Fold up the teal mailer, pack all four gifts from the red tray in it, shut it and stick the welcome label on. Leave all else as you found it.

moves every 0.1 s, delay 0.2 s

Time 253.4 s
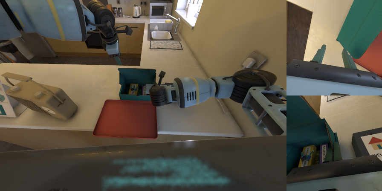C549 R520602364506548588600501493002e591556309 L474566375504593536502536407055e421509298 E497549

L541502495
L539502495501500500500
L525502497
hold
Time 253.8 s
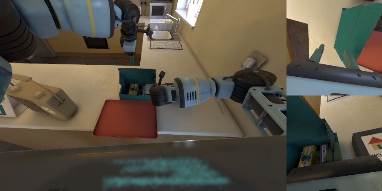C549 R520602365506548588600501493002e591556309 L492566373502594534494534406060e436511300 E497549

hold
hold
hold
hold
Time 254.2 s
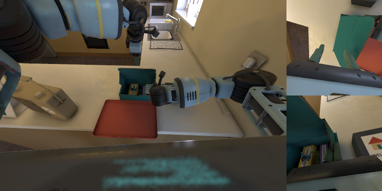C549 R520602365505548588600501493002e591556309 L494566373502594534494534406060e438511300 E497549

hold
L500501501
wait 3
L499506492e495494497
L499511483
L499513478500499500500
